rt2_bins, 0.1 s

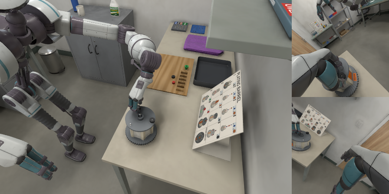R 516 -496 339, 0 0 -100, 100 0 0, 119, tips 21 -14 152, 30 130 154, 6 130 155. L 708 -47 161, -1 0 -100, 16 99 0, 31, tips 21 -32 153, 34 -83 155, 9 -84 155. Base. Camera 915 -585 844, -20 65 -73, 96 27 -2

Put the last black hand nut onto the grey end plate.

0 128 128 128 128 128 128 0 128 128 128 128 128 128 128 128 128 128 128 138 128 128 128 190 128 128 128 128 128 128 128 128 128 128 128 128
